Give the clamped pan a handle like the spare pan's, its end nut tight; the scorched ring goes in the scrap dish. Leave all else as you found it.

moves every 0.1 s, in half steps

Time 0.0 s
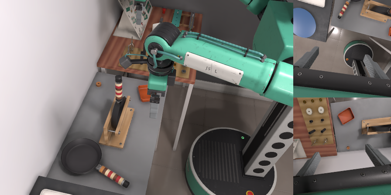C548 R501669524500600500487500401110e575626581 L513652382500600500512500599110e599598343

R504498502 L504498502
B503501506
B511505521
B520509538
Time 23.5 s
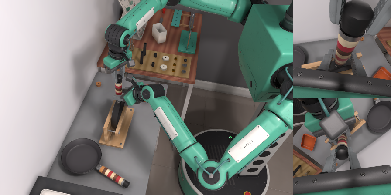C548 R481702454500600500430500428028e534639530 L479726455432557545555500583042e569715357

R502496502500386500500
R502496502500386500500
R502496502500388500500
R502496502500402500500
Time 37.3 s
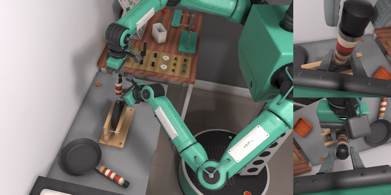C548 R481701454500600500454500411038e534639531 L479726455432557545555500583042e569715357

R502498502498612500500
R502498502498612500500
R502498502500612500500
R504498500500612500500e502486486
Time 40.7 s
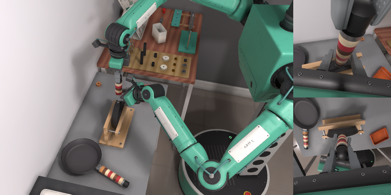C548 R481701454500600499505500600028e537629527 L479726455432557545555500583042e570715356

R502498502500388500500
R502498502500388502500
R502498502500388502500
R502498502500388502500e496514498
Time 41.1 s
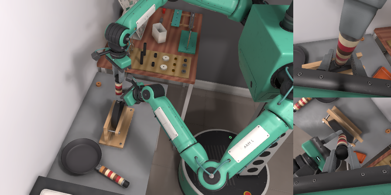C548 R481701454500600500428501570028e536633529 L479726455432557545555500583042e570715356

R502498502500388502500 L502496502500500500485
R502498502500388502500
R502498502500386502500
R502498502500388502500 L502498502500500500497
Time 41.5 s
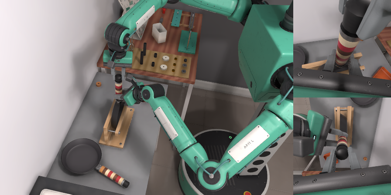C548 R481701454501600500400501491028e535636530 L479726455432558545555500583027e569715357

R502498502500390502500
R502498502500386502500
R502498502500386502500 L502498502500500500490
R502498502500390502500e498512498 L502498502500500500490
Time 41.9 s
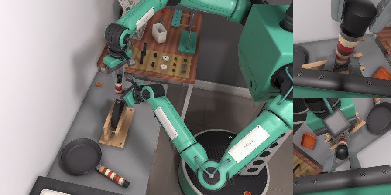C548 R481701454500600500440500420028e534639531 L479726455432558545555500583027e569715357

R502498502500388500500 L502498502500500500490
R502498502500388500500
R502498502500390500500
R502498502500404500500
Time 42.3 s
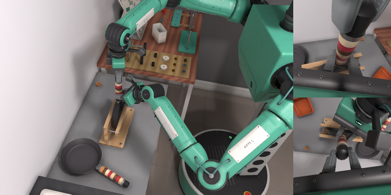C548 R481701454500600500521500402028e534642531 L479726455432558546555500583027e569715357

R502496502500426500500e500504496
R502494502500458500500 L502494500
R502492502 L502490500
R502492502500498502500 L502486502
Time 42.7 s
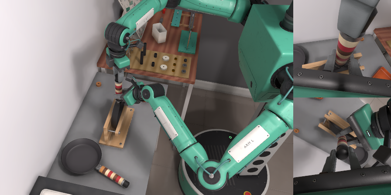C548 R481700454501600500554499416028e534642531 L479725455432558545555500583027e569715356

L502486502
R502498502500500500500
hold
R502498502
